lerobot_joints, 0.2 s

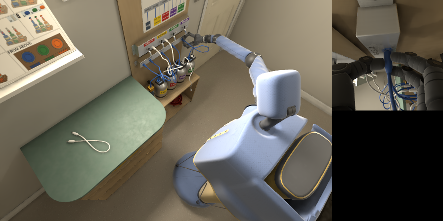R joints 54 57 -60 50 -20 64 -117, 983 -587 902, 57 82 -2, -13 6 -99, 6, tips 0 -15 157, 15 14 160, -15 12 159. Torso joints 642. Base. Camera 139 466 1950, 33 -35 -88, -67 -74 5
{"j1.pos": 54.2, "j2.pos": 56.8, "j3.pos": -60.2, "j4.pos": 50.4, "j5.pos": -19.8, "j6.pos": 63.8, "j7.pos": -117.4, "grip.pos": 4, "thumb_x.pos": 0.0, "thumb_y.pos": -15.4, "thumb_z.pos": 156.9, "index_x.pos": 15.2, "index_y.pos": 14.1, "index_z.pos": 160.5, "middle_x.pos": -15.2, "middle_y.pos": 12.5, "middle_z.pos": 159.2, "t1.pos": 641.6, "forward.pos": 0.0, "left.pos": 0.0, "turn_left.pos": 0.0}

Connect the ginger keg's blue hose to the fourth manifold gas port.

{"j1.pos": 56.0, "j2.pos": 55.3, "j3.pos": -61.9, "j4.pos": 47.9, "j5.pos": -20.0, "j6.pos": 64.7, "j7.pos": -117.7, "grip.pos": 0, "thumb_x.pos": 0.0, "thumb_y.pos": 1.2, "thumb_z.pos": 147.7, "index_x.pos": 15.2, "index_y.pos": -2.2, "index_z.pos": 151.8, "middle_x.pos": -15.2, "middle_y.pos": -2.3, "middle_z.pos": 151.2, "t1.pos": 641.6, "forward.pos": 0.2, "left.pos": 0.0, "turn_left.pos": 0.0}
